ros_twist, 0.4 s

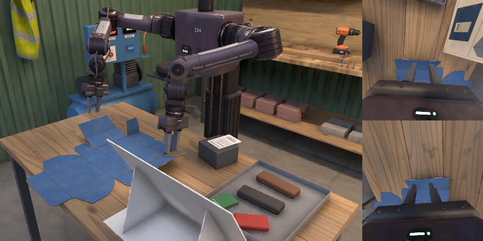R 529 -241 119, 19 -4 -98, -98 3 -20, 32. L 519 267 121, 19 5 -98, 98 7 19, 32. Base. Camera 1174 979 666, -64 -65 -41, -71 70 1

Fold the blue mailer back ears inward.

right_twist: {linear: {x: 0.133, y: -0.019, z: -0.037}, angular: {x: -0.03, y: 0.23, z: 0.13}}
right_gripper: {position: 0.032}
left_twist: {linear: {x: 0.133, y: 0.025, z: -0.040}, angular: {x: 0.01, y: 0.24, z: -0.11}}
left_gripper: {position: 0.032}
cmd_vel: {linear: {x: 0.000, y: 0.000}, angular: {z: 0.000}}
